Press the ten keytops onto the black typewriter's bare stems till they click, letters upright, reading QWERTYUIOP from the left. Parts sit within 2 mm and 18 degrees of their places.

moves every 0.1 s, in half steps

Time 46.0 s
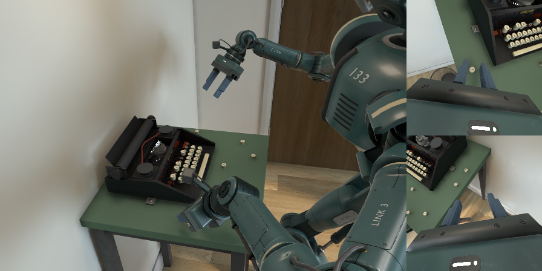C536 R498638508442573463446500584059e599626529 L480653385448572546566499575027e529588292

L500528500e492508507
L501520498
L500512500
L500508500
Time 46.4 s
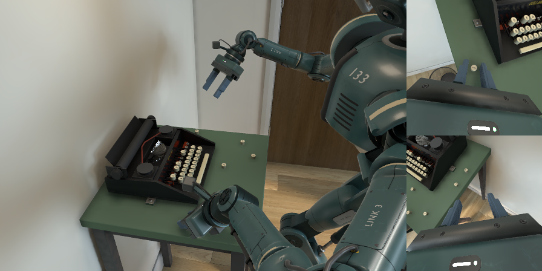C536 R498638508442573463446500584059e599626529 L480658385448572546565499576027e528589293

hold
hold
L500500500500500500473
hold
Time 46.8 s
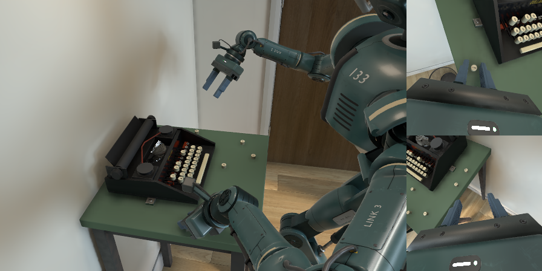C536 R498638508442573463446500584059e599626529 L480659385448572546565499576021e528590294

hold
hold
hold
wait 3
L502470504498510499500
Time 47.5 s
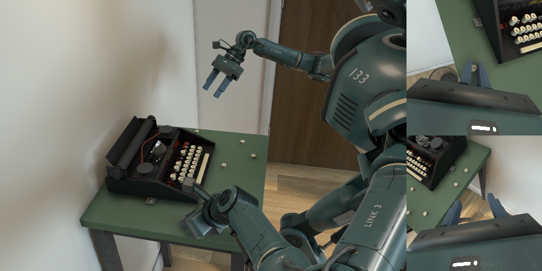C536 R498638508442573463446500584059e599626529 L480659385448572546565499576013e528590294

L503440515494522498500
L501434544492534497500
L496448573494540495500e450442547
L493462592494544495500e435446569
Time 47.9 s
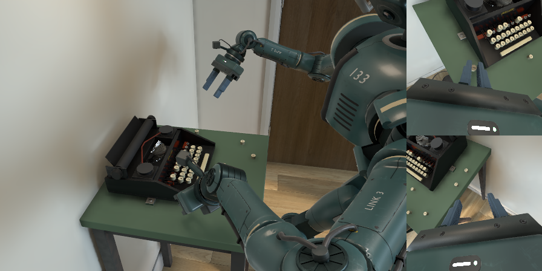C536 R498638508442573463446500584059e599626529 L480646394461575554581500559013e523579298

L494474597495546496500e437456575
L494484600500546497500e441470584
L494488600501546498500e448488581
L496492602501546498500
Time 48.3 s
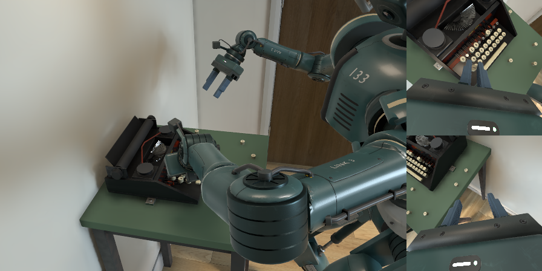C536 R498638508442573463446500584059e599626529 L479642413480577561595499532013e510573316

L496496602503546500500
L496498602507546501500
L495500596510544500500
L496506579509536502500
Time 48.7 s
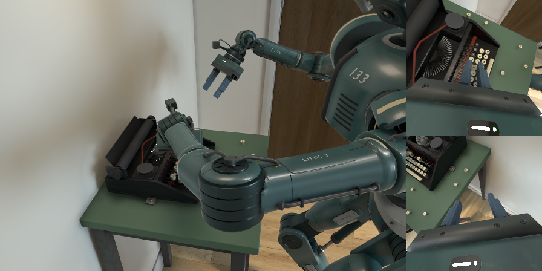C536 R498638508442573463446500584059e599626529 L478642438505574567600498494013e502583333

L498512557507526501500
L499514530504516501500
L500512510502508501500
L499506502
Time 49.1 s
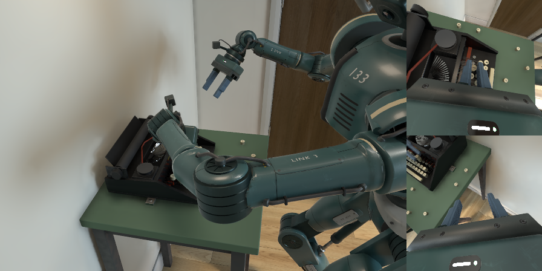C536 R498638508442573463446500584059e599626529 L477644446514572568598499481013e501590342

hold
hold
hold
hold
L500508500
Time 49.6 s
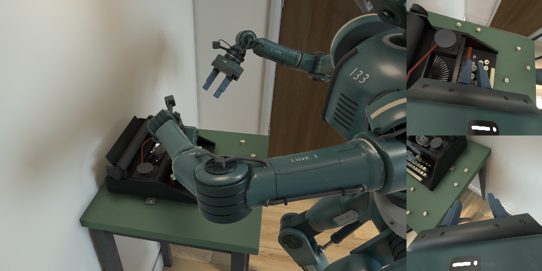C536 R498638508442573463446500584059e599626529 L477645446514572568598500481013e501590342

L500514500
L500516500
L500512500
L502512501
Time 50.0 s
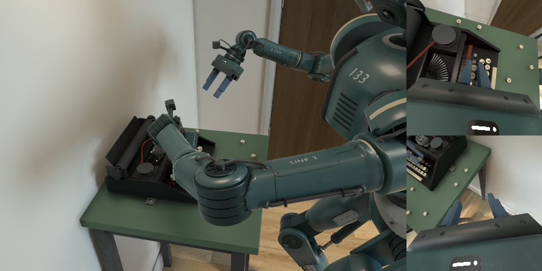C536 R498638508442573463446500584059e599626529 L477648446514572568598500481013e501592342

L503512500
L501508498
hold
hold
L502518497
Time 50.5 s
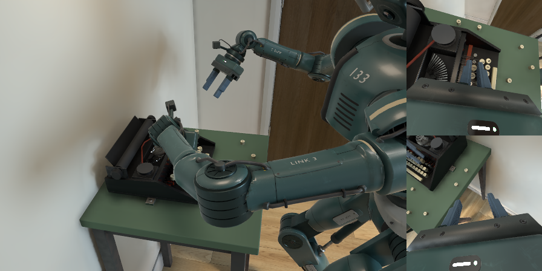C536 R498638508442573463446500584059e599626529 L477648446513571569598500481013e501592342

L504526495
L504536495498502499500
L505542494
L505544494
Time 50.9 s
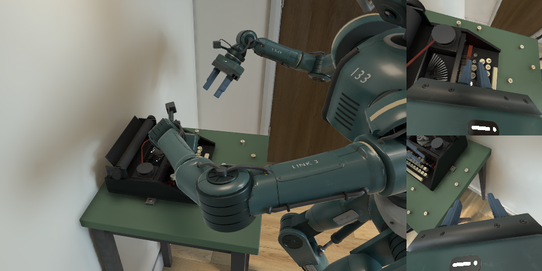C536 R499638508442573463446500584059e599626529 L477648446513569571598501480013e501594341

hold
hold
L502522497
L500504500491500498510
L502500501493500499509
